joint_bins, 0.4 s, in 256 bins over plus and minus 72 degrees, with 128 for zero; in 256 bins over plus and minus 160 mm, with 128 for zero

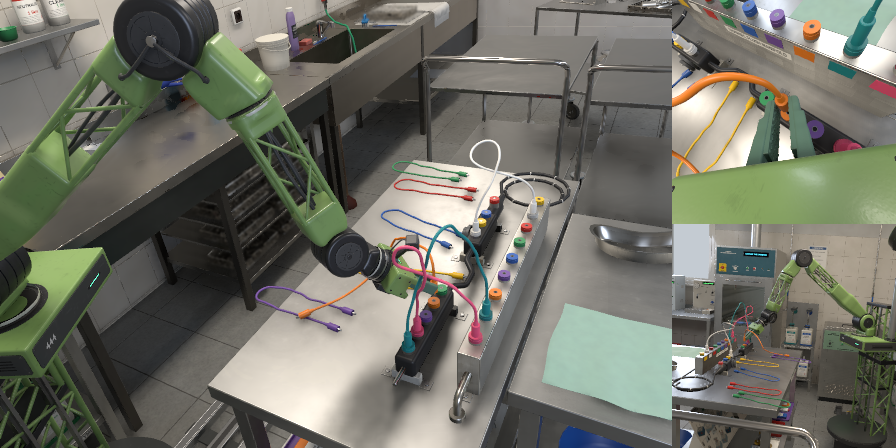R joints 2 48 111 148 31 15, 986 31 119, 73 25 -64, 32 -95 0, 13. Torso joints 774. Base. Camera 916 -822 829, -11 84 -53, 99 6 -12

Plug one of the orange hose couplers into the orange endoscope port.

128 130 128 131 130 125 0 128 128 128 128
